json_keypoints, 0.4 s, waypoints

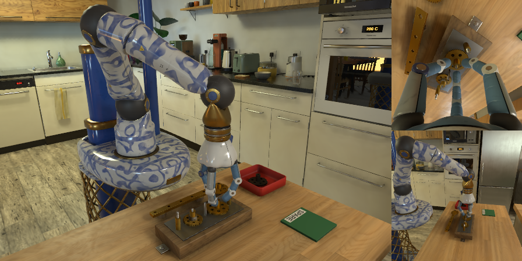R 500 -31 921, 0 0 -100, 100 -5 0, 24, tips 0 -22 147, 17 10 147, -16 9 147. Base. Camera 932 -462 1288, -72 62 -31, 65 76 -2
{"arm": {"points": [500.3, -31.4, 1041.1, 478.2, -30.2, 921.1, 522.2, -32.5, 921.0], "thumb": [0.0, -21.7, 146.6], "index": [16.8, 10.1, 146.9], "middle": [-16.4, 9.3, 146.9]}, "base": [0.0, 0.0, 0.000]}

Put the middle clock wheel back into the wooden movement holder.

{"arm": {"points": [491.0, -20.4, 1076.3, 460.5, -18.6, 956.4, 520.7, -21.7, 956.2], "thumb": [0.0, -27.8, 146.7], "index": [24.7, 14.3, 147.0], "middle": [-24.3, 14.3, 146.9]}, "base": [0.0, 0.1, 0.000]}
